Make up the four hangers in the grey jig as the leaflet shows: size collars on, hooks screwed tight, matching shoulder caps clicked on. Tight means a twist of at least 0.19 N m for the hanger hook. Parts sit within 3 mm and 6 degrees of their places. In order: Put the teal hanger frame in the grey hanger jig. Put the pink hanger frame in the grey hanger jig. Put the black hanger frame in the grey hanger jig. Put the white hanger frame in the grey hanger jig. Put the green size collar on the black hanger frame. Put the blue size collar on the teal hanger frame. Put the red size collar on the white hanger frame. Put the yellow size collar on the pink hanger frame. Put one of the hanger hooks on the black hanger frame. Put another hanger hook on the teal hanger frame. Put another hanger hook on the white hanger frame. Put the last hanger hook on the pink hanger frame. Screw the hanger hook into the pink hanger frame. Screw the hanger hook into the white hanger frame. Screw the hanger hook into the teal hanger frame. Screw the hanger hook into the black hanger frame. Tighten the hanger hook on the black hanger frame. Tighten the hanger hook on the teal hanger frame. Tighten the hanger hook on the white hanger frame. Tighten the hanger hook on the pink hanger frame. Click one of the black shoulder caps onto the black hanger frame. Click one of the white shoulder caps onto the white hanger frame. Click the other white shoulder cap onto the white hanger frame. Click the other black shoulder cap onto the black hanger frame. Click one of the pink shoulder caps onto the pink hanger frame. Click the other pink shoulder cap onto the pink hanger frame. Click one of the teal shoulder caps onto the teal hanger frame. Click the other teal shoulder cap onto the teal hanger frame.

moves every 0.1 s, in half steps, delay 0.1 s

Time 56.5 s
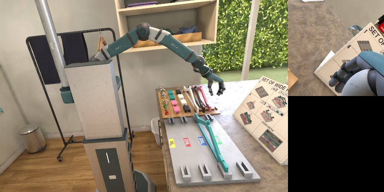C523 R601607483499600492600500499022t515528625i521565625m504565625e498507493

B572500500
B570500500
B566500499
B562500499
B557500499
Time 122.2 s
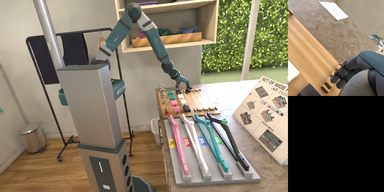C523 R555612511497600505599503515038t515520624i521573625m504574626e487482491

R451506637504474500500
R451506637504474500500
R453506638504474500500
R451506637504474500500
R451506637504476502500
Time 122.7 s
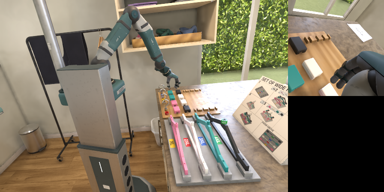C523 R543613544495600507593502538038t515520624i521573625m504574626e483484506

R452508635505478503500
R451510632504478500500
R456524619504480500500
R465544597504484502500
R476562568504490502500
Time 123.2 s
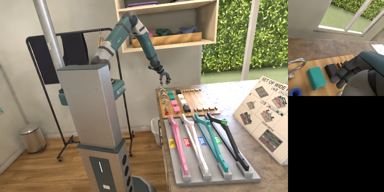C523 R531616576493599509583501556038t515520624i521573625m504574626e479489521

R486570540
R493564519
R496548507
R498530504
hold
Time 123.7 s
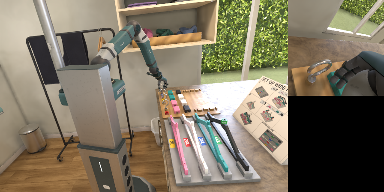C523 R528632586491599509580501559038t515520624i521573625m504574626e482502531

hold
hold
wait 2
R499508497497496496500
R497516496496492495500
R496528498494488495500
